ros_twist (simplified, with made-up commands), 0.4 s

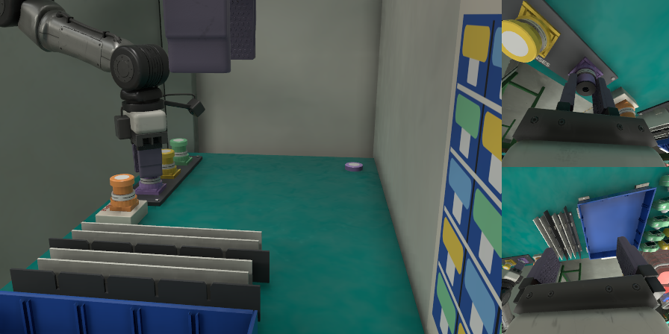R 385 -229 280, 0 0 -100, 0 -100 0, 94. L 155 209 51, 0 0 -100, 55 -83 0, 29. Base. Camera 467 -595 302, -15 95 -29, 99 16 -1

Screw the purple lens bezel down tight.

right_twist: {linear: {x: 0.000, y: 0.000, z: 0.000}, angular: {x: 0.00, y: 0.00, z: 0.00}}
right_gripper: {position: 0.094}
left_twist: {linear: {x: -0.001, y: 0.000, z: 0.000}, angular: {x: 0.00, y: 0.01, z: -2.07}}
left_gripper: {position: 0.023}
cmd_vel: {linear: {x: 0.000, y: 0.000}, angular: {z: 0.000}}
